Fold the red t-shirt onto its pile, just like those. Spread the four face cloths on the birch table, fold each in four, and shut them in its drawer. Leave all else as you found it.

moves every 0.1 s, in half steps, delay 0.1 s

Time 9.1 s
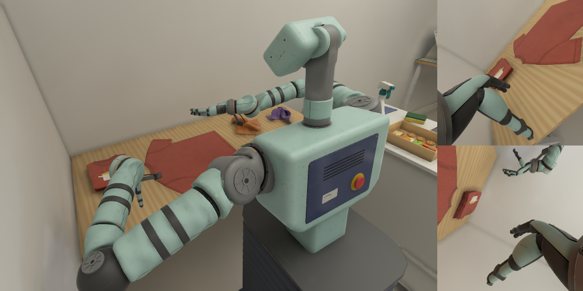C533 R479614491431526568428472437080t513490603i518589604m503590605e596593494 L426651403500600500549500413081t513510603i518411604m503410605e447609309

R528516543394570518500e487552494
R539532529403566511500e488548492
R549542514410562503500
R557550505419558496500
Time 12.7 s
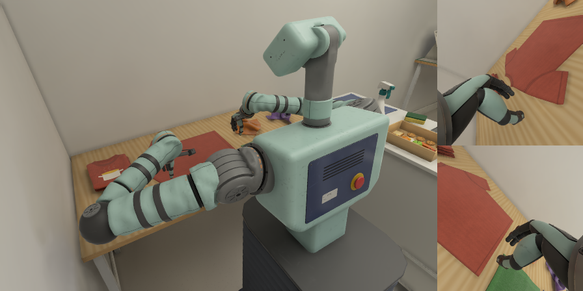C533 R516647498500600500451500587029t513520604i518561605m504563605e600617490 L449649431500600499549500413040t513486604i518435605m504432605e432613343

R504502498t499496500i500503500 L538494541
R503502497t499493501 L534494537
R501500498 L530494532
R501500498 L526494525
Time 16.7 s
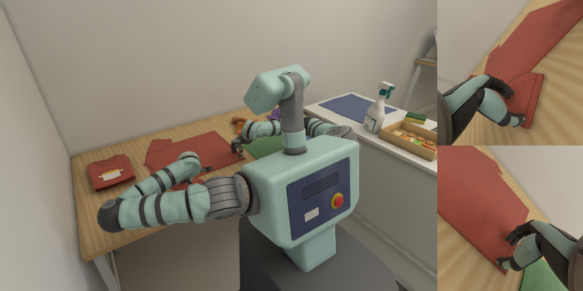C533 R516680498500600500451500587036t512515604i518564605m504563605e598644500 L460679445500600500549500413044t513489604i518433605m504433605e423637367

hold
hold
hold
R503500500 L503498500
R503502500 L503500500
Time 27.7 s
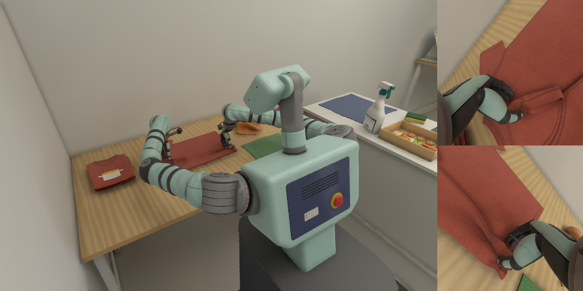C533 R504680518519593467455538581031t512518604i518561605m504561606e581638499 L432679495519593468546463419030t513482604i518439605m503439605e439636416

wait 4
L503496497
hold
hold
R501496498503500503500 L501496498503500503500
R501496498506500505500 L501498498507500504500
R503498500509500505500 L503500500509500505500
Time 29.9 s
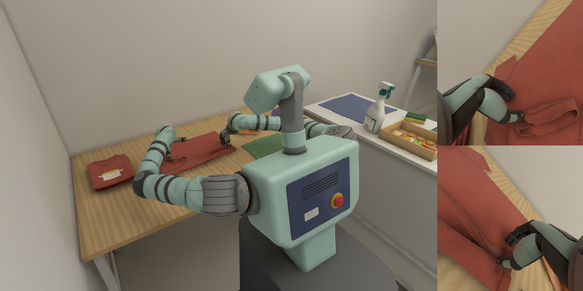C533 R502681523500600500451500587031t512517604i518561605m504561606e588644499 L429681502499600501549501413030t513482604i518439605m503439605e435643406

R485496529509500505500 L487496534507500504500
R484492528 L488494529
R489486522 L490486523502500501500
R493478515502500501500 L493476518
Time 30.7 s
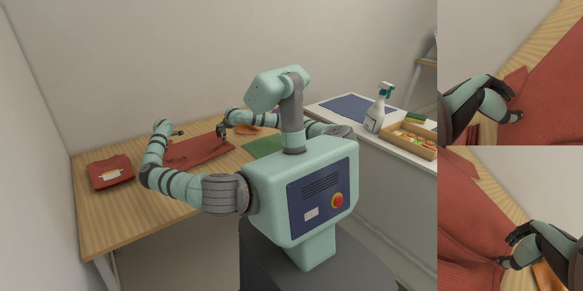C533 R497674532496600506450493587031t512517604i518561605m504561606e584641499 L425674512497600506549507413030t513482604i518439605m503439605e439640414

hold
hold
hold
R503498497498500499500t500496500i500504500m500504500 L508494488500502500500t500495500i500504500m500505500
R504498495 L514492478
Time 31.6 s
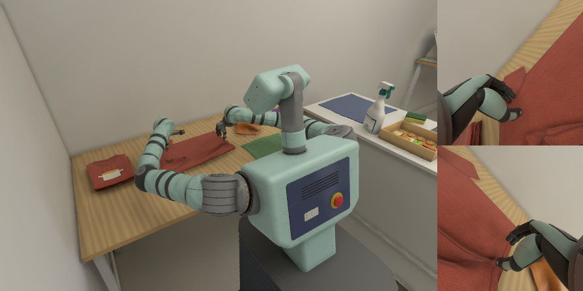C533 R497673531498600504451496587038t512514604i518565605m504565606e584640500 L428672507498600505546506412020t513477604i518444605m503445605e435639410

R505502494495500496500 L523494464497510500500t500496500i500504500m500505500
R504502493495500496500 L524494463498512499500t500496500i500504500m500504500
R502502494494500498500 L524496463498514499500t500496500i500504500
R502504494493500496500 L524498463498514499500t500498500m500501500
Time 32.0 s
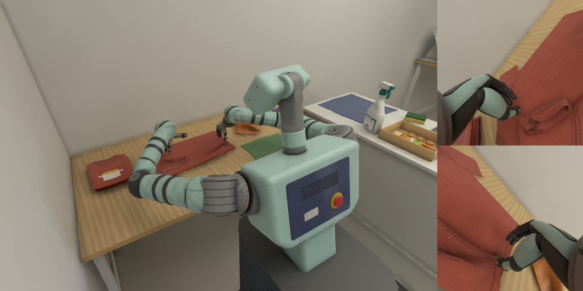C533 R498675530500600500451501587038t512514604i518565605m504565606e583640500 L433671499498600504540505408011t513473604i518448605m503451606e432640403

R504504495493500496500 L524500463498518499500t500492498i499505499m500503499
R504506495494500498500 L524502463498522499500t500499500i500502500m500501500
R504506495495500496500 L522506466500522500500t500493498i500504499m500503499
R504506495495500496500 L518508470500520500500t501486494i500509496m500505497
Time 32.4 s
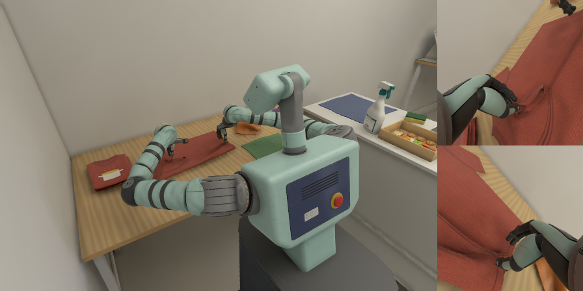C533 R498676529503600494451506587038t512514604i518565605m504565606e582640499 L438672491499600503526504404002t513467604i517453605m503453605e429641395

R504508495 L515512476498512499500t500501501i500499501m500499500
R504508495497500500500 L513518482498506499500i500497501
R503508497 L510526488500502500500
R503508500 L507530492t500503501
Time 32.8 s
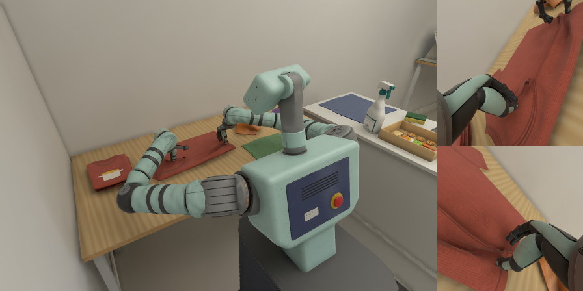C533 R499679528505600492451510587038t512514604i518565605m504565606e582641499 L441675486499600503516503401000t513466604i518453605m503454604e428642390

R504508498 L504526495
R503506497498500499500 L503520497
L501510498
L501502498
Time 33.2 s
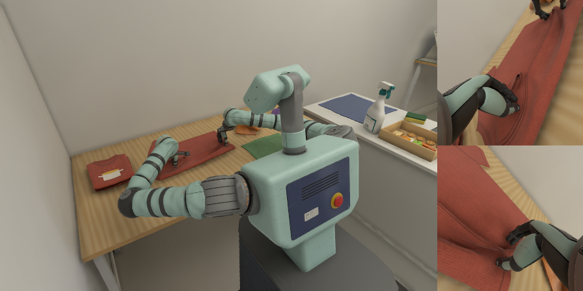C533 R499681528505599491451511587038t512514604i518565605m504565606e582642499 L442682485499600504516504401003t513469605i518452605m503453605e428646388

hold
Lt500501500
Rt500503500i500497500m500497500 Lt500504500i500497500m500496500
R503498497t500506500i500495500m500494500 L502498501t500511500i500490500m500489500
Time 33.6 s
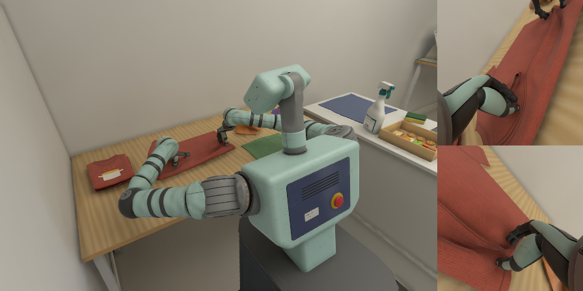C533 R499681528505599491451511587038t512514604i518565605m504565606e582642499 L442682485499600504516504401003t513468604i518452605m503453605e428646388

L502498504t500519500i500483500m501482500
R503496497i500495500m500494500 L500498506t500526499i499476500m501478500
R504496495t500504500i500495500m500494499 L499498504t500531498i499472498m501473498
Ri500495500m500494499 L500498503t501534496i499471496m501471496
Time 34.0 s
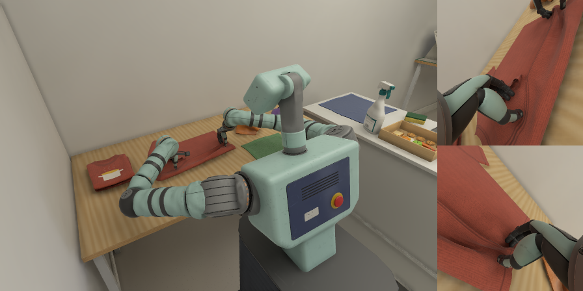C533 R499681528505599491451511587026t512520604i518559605m504558606e582642499 L442682486499600504516504401039t513485604i517433605m504434605e429646389

R503496497t500504500i500495500m500494500 L502498504t501532494i500481497m500475496
R504496495t500504500i500495500 L500498506t501523494i501495500m499492500
Rt500504500i500495500m500496500 L500498506i501505503m499505503
Rt500504500i500495500m500495500 L502496504t499494503i501507503m499510504
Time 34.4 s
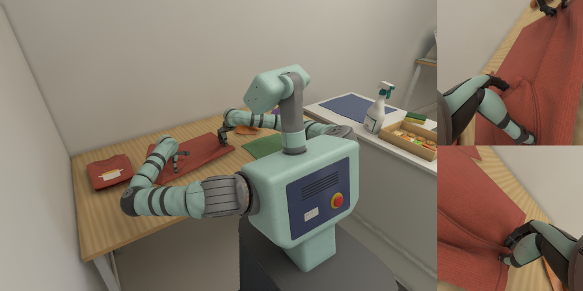C533 R499681527505599491451511587016t513524604i518553605m504552605e583642499 L442683487499600503517503401081t514519599i517412603m504409602e429646390

R504496495t500504500i500495500m500495500 L502494504t499482507i500510502m500505502
Rt500504500i500495500m500495500 L500496506t499472508i500513501m500505501
R503498497t500504500i500495500m500495500 L500498506t500468505i499517501m500506501
R503498497t500505500i500494500m500495500 L500498503t501472501i500515500m500507500
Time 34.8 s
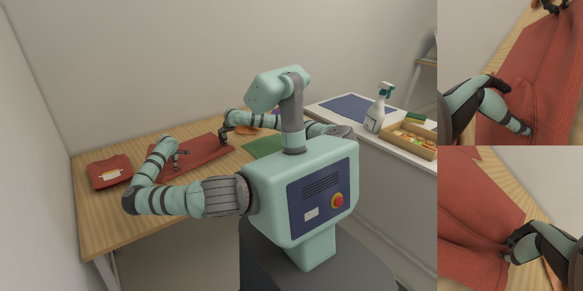C533 R500681527505599491451511587006t513528604i518547606m504546605e583642499 L441682489499600504516504401070t512504605i518425606m504418605e429646391

Rt500505500i500494500m500495500 L499500504t501484500i500507500
Rt500505500i500493499m500494500 L500502506t501494498i500502499m500503499
Rt500507499i499494498 L500502506i500501499m500505499
Rt500504499i499497499m500498499 L500500506t500494498i500508499m500511500
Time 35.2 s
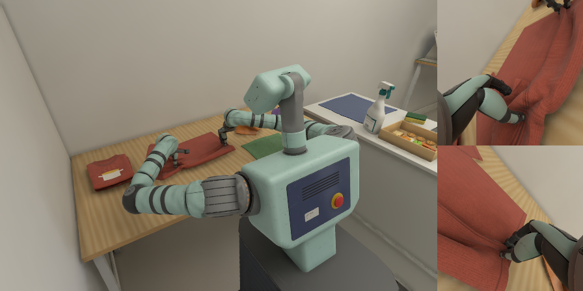C533 R500681527505599491451511587001t513530606i519543606m504542607e583642499 L441682490499600503517503401044t513486605i517435605m504424605e430646393

Rt502519494i498489496m500493496 L500500506t500495499i500506500
Rt504531486i497481491m501488493 L500500506t500497499i500504500m500506500
Rt505539479i497476486m501485491 L500498506t500499500m500502500
L502500504m500501500
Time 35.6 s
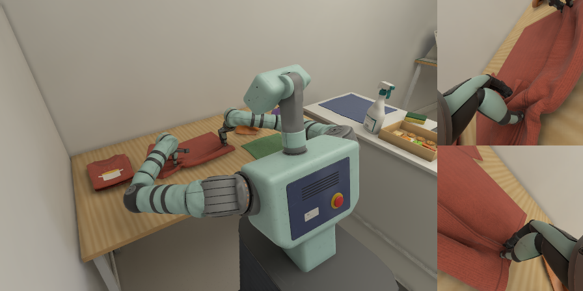C533 R500681527505599491451511587000t512530606i518541605m502542607e583642499 L441682491499600503517503401034t513484604i517441605m504434605e430646394

L502500504
L500498506t500499500
L500500506
Lt500499500
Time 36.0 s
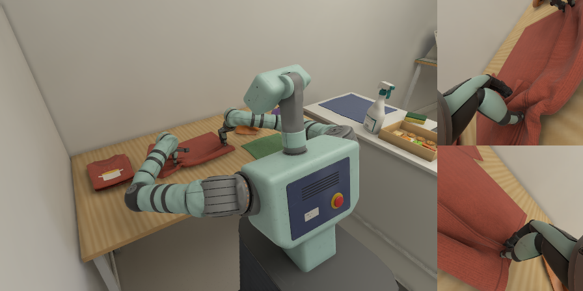C533 R500681527505599491451511587000t512530606i518541605m504542607e583642499 L441682492499600503517503401034t513485604i517441605m504434605e431646395

hold
Lt500499500
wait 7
L501492498i500499500
L501486498t500501500i500497500
L503480500t500502500i500495500
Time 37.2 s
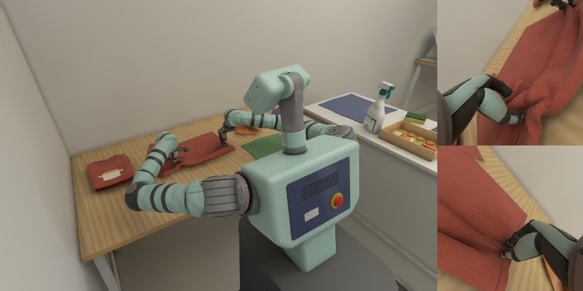C533 R500681527505599490451511587000t512530606i518541605m504542607e583642499 L441681493499600503517503401034t513485604i517441605m504435605e431646396

L503474500i500494500
L501470498
L503470497
L501472498
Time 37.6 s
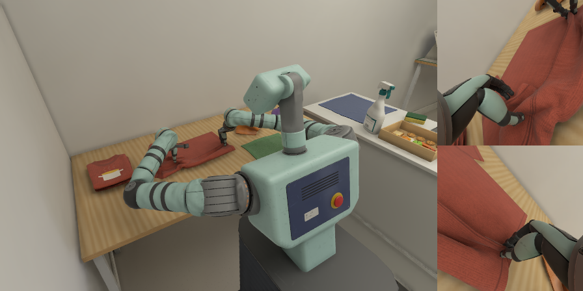C533 R500681527505599491451511587000t512530606i518541605m504542607e583642499 L441676493499600504517504401039t512486604i518435605m504435605e430644396

L501472498
L501472498
L501474498
L503476500
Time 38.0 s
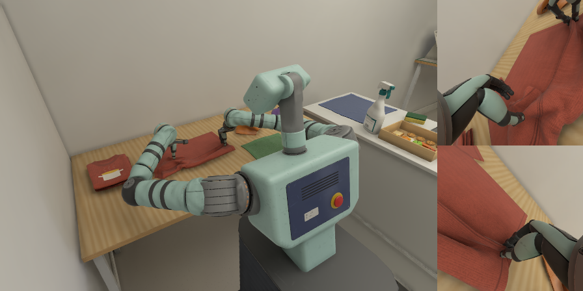C533 R500681527505599491451511587000t512530606i518541605m504542607e583642499 L440671493499600504517504401039t512486604i518434605m504435605e429641396

L501480498
L501488498
hold
hold
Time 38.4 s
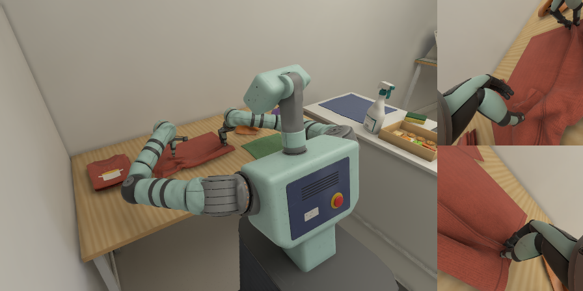C533 R500681527505599491451511587000t512530606i518541605m504542607e583642499 L440668493499600504517504401039t512486604i518434605m504435605e429639397

R504490495 L496498489500496500500t500497500i500502500m500503500
R505482491 L493498478498492499500t500491500i500508500m500508500
R506478490 L491498474497490500500t500488500i500512500m500512500
R508478488502500501500 L489498472497488500500i500511500
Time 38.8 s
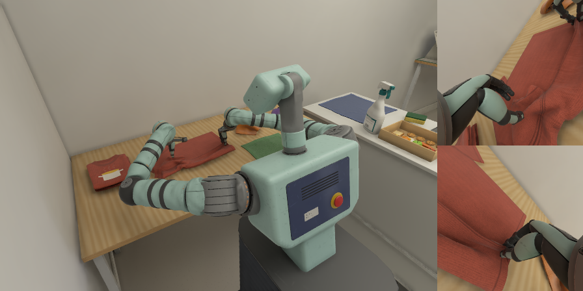C533 R500679526505599491451511587000t512530606i518541605m504542607e583642499 L439668490500600503520503402031t512482604i518438605m504439605e428639395

R510478485 L489498470497488500500t501493498i500504499m500502499
R512478484 L491500468497488500500t500501500i500501500m500501500
R511478478503500500500 L489502467497490500500t501500500i500501500m500501500
R514480475 L489504467498492499500t501488497i500510498m500506499
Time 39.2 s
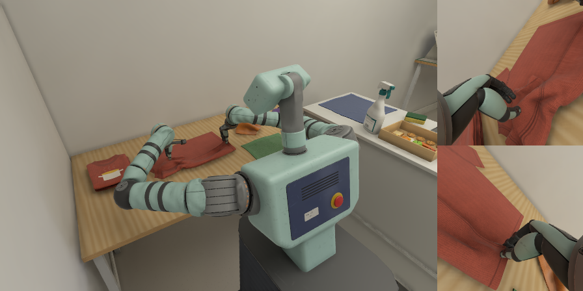C533 R502675523505600492451509587000t512530606i518541605m504542607e586640500 L436669483499600501529501404017t513475604i518445605m504445605e426638390

R515482473502500501500 L492504467498494499500t500501500i500501500m500501500
R515484471503500503500 L495506466t500497500i500502500m500501500
R515486471 L498512466t501489496i500507497m500505498
R515488473503500503500 L499518467t500501500i500500501m500501500
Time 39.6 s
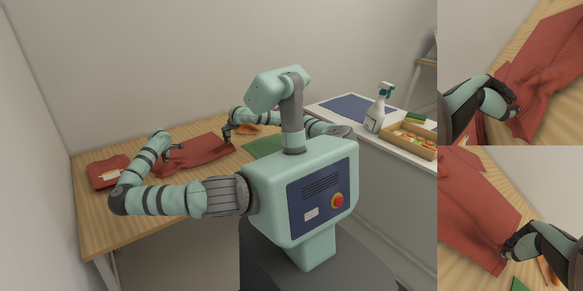C533 R505672517503600494451506587000t512530606i518541605m504542607e589639501 L434671476500600500533500406011t513472603i518449605m504448605e425637383

R515490473503500503500 L498522472t501492498i500505499m500503499
R515492473504500501500 L499524480t499509503i500494502m500497501
R514494475504500501500 L500524487m500497501
R514494478503500503500 L501524493
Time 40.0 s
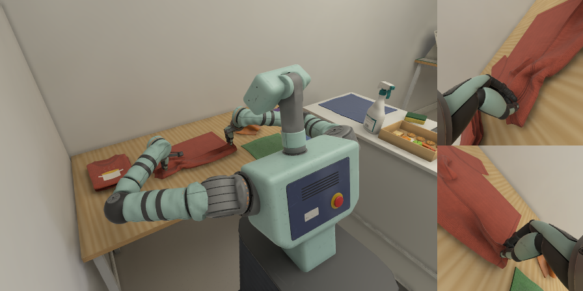C533 R508670511502600498451503587000t512530606i518541605m504542607e592639501 L434677471500600500533500406005t513468603i518451604m504450604e424638376

R511496481503500503500 L500522497
R509496484504500501500 L501518498
R506496490
R504496495 L501500498
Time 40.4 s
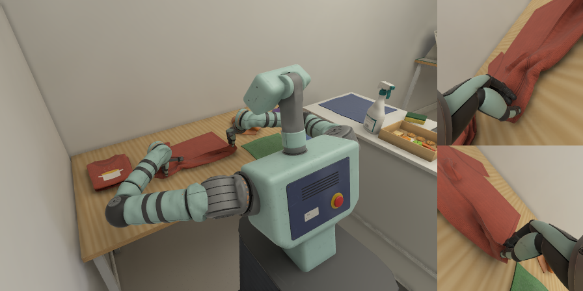C533 R509670507500600501451500587000t512530606i518541605m504542607e594639501 L433682470500600500533500405014t513474604i518448605m504447605e424641375

hold
Li500499500
hold
R499498502497500500500 L501496496
R498498506494500498500 L504496493500498500500i500499501
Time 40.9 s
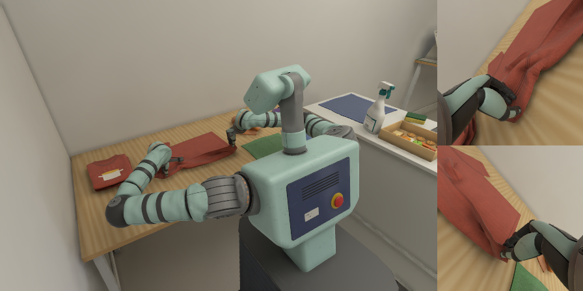C533 R509670507500600500451500587000t512530606i518541605m504542607e594639501 L433682470500600500533500405014t513474604i518448605m504447605e425641375

R496500507493500496500 L504498490m500500501
R495502509493500496500 L503498487
R495504512493500496500 L503498487i500501499
R494506513490500496500 L505498485i500501499
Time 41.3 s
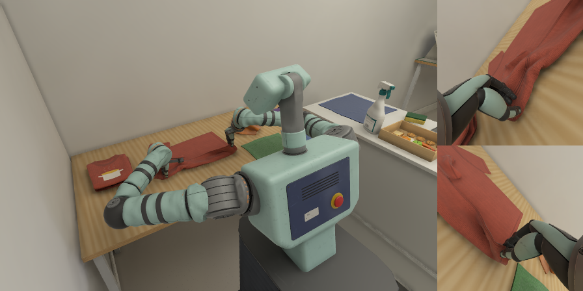C533 R508671509503600495451506587000t512530606i518541605m504542607e592639501 L434682468500600500534500406015t513474604i518446606m504447606e424640373

R494506513490500496500 L505498485m500500499
R493508515493500496500 L505498485
R493510515491500495500 L505498485
R493510515491500495500 L505498485
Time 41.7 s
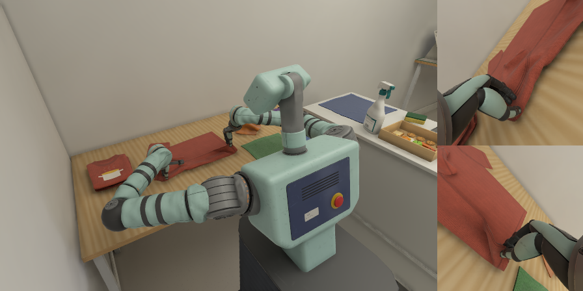C533 R506673513507599487451515586000t512530606i518541605m504542607e589639501 L434682465500600500534500406014t513474604i518447605m504447605e424639371

R491512516493500496500 L505496485
R491516516493500496500 L503496484
R493516515493500496500 L505498485
R494514513494500498500 L505498488
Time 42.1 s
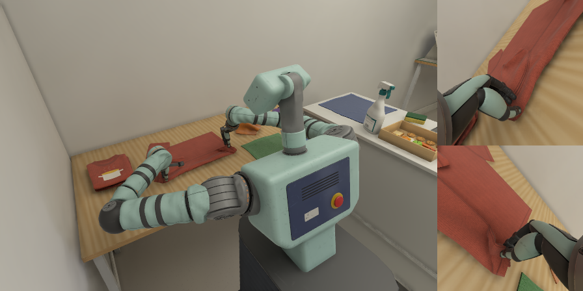C533 R504677516511597480452522585000t512530606i518541605m504542607e586640500 L435682462500600500534500406014t513474604i518447605m504447605e424638368

R494512510497500497500 L504498490
R496510510497500497500 L504498490i500501500
R499506504 Li500501501m500500501
R500500500
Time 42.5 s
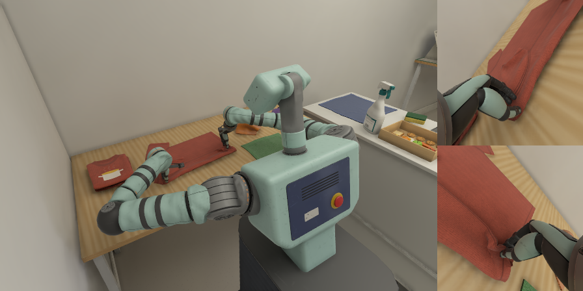C533 R502681519513596477453526584000t512530606i518541605m504541607e582641499 L435682460500600500534500406014t513474604i518447605m504447605e424637366

hold
Lm500501500
L501496498
R506496500 L501490498
R510496498 L502480501i500500499
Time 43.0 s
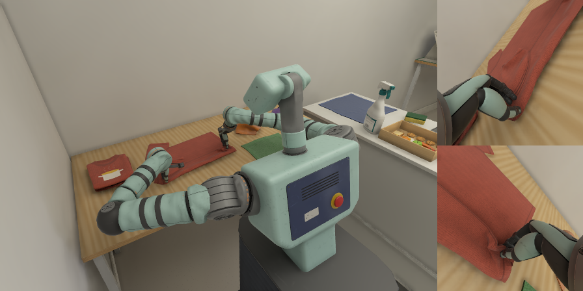C533 R502681519513597477453526584000t512530606i518541605m504541607e582641499 L435682460500600500534500406014t513474604i518448606m504448606e424637366

R513496498 L502472501
R513496498 L502468501
R511496499 L502470501
R510498501 L502476501
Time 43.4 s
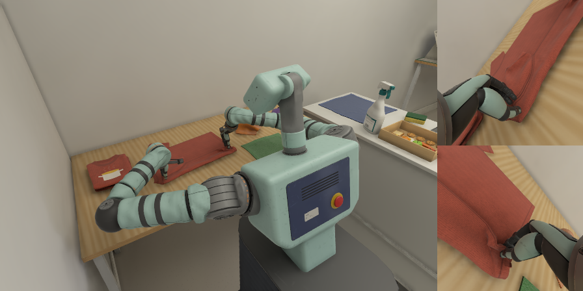C533 R504680519513597477452526584000t512530606i518541605m504541607e584641499 L435676460500600500534500406014t513474604i518448605m504448606e423634366

L500486500
R504496498 L501494498
hold
hold
Ri497477487m501486491 L501490508500494500500t500503500i500497500m500497500
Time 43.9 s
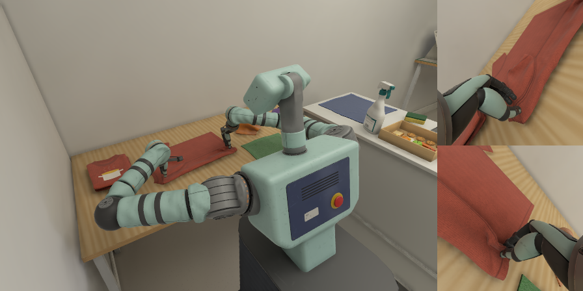C533 R505680519513597477453526584000t512530606i518541605m504541607e585641500 L435674461500600500534500406014t513474604i518448605m504448606e423633366

R501498498t504528486i498486492m500493494 L497484519500490500500t500507500i500493500m500493500
R500496500t501506496i500504499m500507498 L495480527500488500500m500493500
R502494501t501490499i500515501m500516499 L494478529500488500500
R502488501t501487500i499518500 L492478530502488501500
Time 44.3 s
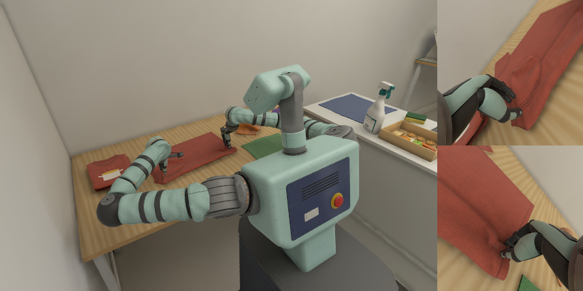C533 R505680519513597477453526584000t512531605i518543605m502543605e585641500 L434672464500600500540500408024t513479604i518443605m504443606e423633371

R502484501502500501500t500485500i499517499m501515500 L491478535500486503500
R502480501504498501500t500493500i500508499m501507500 L489482538499488502500
R500476503506498502500i500502500m500503500 L489486541500492500500
R496472505506498505500 L487488542502492501500
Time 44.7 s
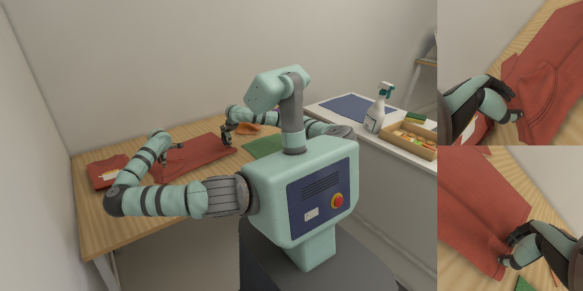C533 R505678520512597479452525584029t513519604i517561605m504560605e585640500 L431668472500600499548499412027t513481604i518441605m504441606e424634380

R495470506509496505500i500498500 L485490542502492501500
R494472510509496505500i500499500 L483490544500494500500
R491474513509496505500 L485490545502496501500
R488476514510496506500 L486492544502496501500
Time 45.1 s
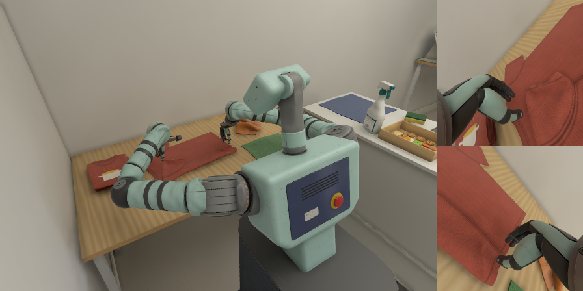C533 R503672522509598485449518584029t513518604i518560605m503560605e585637501 L427667482500600499553499415027t513481604i518441605m504441606e426635390

R486478517510496506500 L485492542502496501500
R483480520509496508500 L484492539502496501500
R483482520509496508500 L486494538502496501500
R483484520510498506500 L487494536
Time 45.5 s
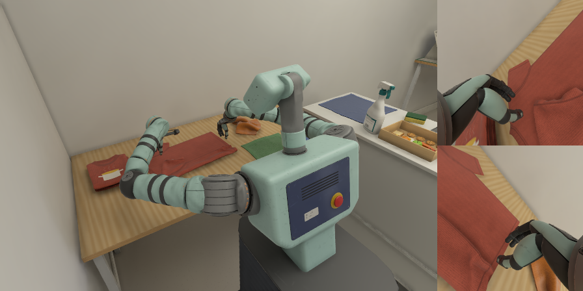C533 R499668526505600492446509584029t513518604i518560605m503560605e583636500 L423666492500600499555499417028t513481604i518441605m504441606e429635399

R481486518509498505500 L488496532
R484490518506498505500 L489496528
R487492515506498505500 L489496522
R493494508 L495494512
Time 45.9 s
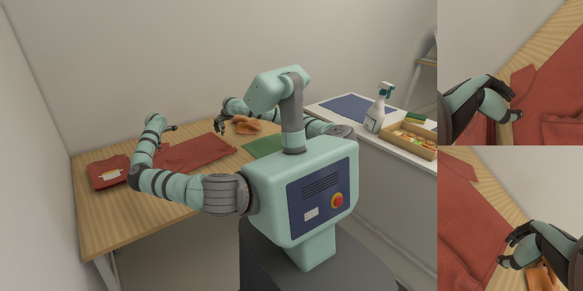C533 R495666531501600498444502583029t513518604i518560605m503560605e580636500 L420666500500600500556500417028t513481604i518441605m504441606e433635407

hold
L504496498
R503498497
hold
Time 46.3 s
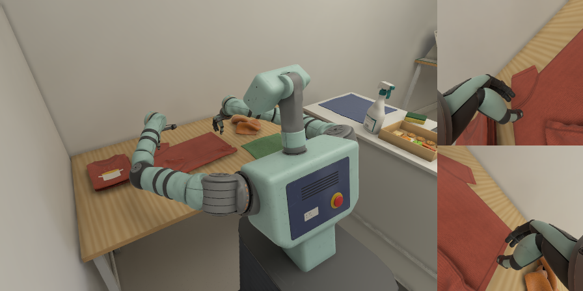C533 R494665532500600500444500583029t513518604i518560605m503560605e580636500 L419665502500600500556500417028t513481604i518441605m504441606e433634408

hold
L501496498 B504500500
B514500500
B527500500
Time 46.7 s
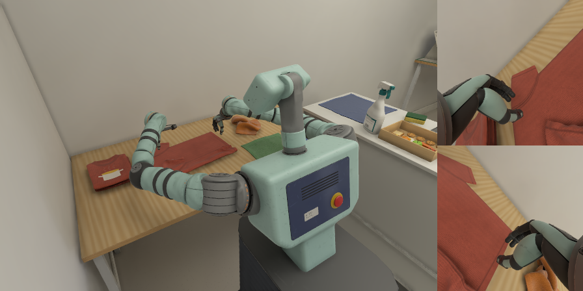C533 R493665533500600500444500583029t513518604i518560605m503560605e578636502 L419665502500600500556500417028t513481604i518441605m504441606e432634411

B536500500
B537500500
B530500500
B516500500
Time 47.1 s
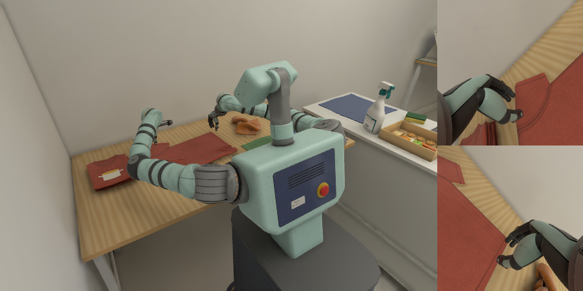C533 R486667546500600499444501583029t513518604i518560605m503560605e572636512 L412667515500600500556499417028t513481604i518441605m504441606e427635422

hold
hold
L505494494500498500500
hold
